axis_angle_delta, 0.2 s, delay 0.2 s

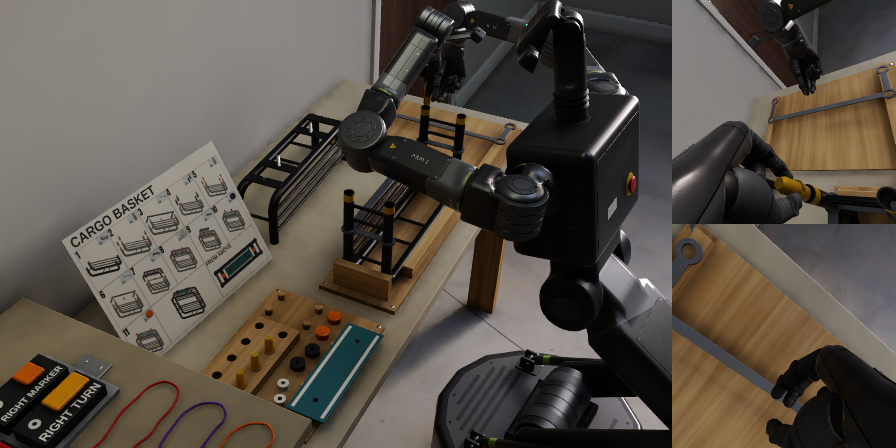R 576 -428 102, -9 77 -63, 7 -62 -78, 19, tips 15 30 124, 24 64 126, 6 64 125, -10 41 66, -21 39 59. L 457 -140 281, -1 1 -100, -60 80 1, 5, tips 16 -32 124, 16 -58 126, 7 -45 63, -10 -43 56, -22 -41 51. Base. Camera -332 1403 1180, 45 -66 -60, -83 -56 0

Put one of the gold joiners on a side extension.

right position: 0.0 0.0 0.0; rotation: 0.90 -0.38 0.22 0.1; gripper: 1.9; thumb: 0.0 0.0 0.0; ring: 0.0 0.0 0.0; little: -0.1 0.0 -0.1
left position: 0.0 -0.1 -0.1; rotation: -0.76 -0.65 0.06 0.2; gripper: 0.0; thumb: 0.2 -1.3 -0.4; index: 0.2 1.3 -0.5; middle: 0.0 0.0 0.0; ring: 0.0 0.0 0.0; little: 0.0 0.0 0.0
base: 0.0 0.0 0.0
